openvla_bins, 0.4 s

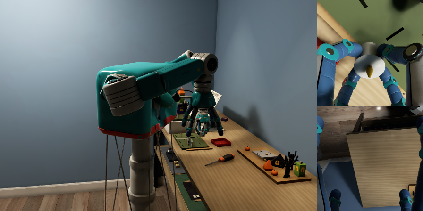R 143 75 954, 0 97 24, 66 -18 73, 126, tips 0 -73 123, 72 0 123, 0 72 123, -72 0 123. L 276 174 1818, -1 97 24, -96 5 -27, 31, tips 0 21 122, 22 0 123, 0 -23 122, -22 0 123. Base. Camera 658, 0 -97 -23

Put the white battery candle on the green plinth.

129 128 128 128 128 128 255 128 128 128 128 128 128 128 128 128 128 128 128 129 128 128 128 128 128 32 128 128 128 128 128 128 128 128 128 128 128 128 139 125 153
